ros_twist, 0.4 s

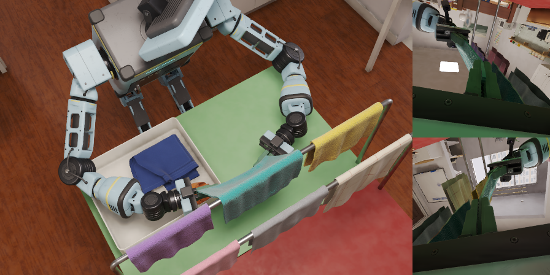R 622 -85 971, 26 97 -3, -97 26 0, 4. L 627 76 964, 27 -96 -3, 96 27 1, 3. Base. Camera 1142 -367 2372, -43 22 -87, 52 85 -4

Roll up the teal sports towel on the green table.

right_twist: {linear: {x: -0.123, y: -0.006, z: 0.083}, angular: {x: 0.04, y: 0.02, z: 0.30}}
right_gripper: {position: 0.003}
left_twist: {linear: {x: -0.122, y: 0.003, z: 0.086}, angular: {x: -0.03, y: 0.01, z: -0.28}}
left_gripper: {position: 0.004}
cmd_vel: {linear: {x: 0.000, y: 0.000}, angular: {z: 0.000}}
